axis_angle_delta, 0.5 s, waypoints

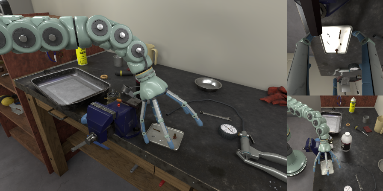R 359 -692 54, -13 -51 -85, 40 -81 43, 182, tips 0 -99 192, 95 -31 191, 59 81 192, -59 81 192, -95 -31 192. Camera -115 -677 456, 84 16 -51, 21 -98 3

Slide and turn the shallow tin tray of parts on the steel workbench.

position: -0.1 -0.1 -0.2; rotation: -0.99 0.14 0.07 0.2; gripper: 17.2; thumb: 0.0 0.6 0.0; index: -0.7 0.2 0.1; middle: -0.5 -0.7 0.0; ring: 0.5 -0.7 0.0; little: 0.8 0.3 0.0
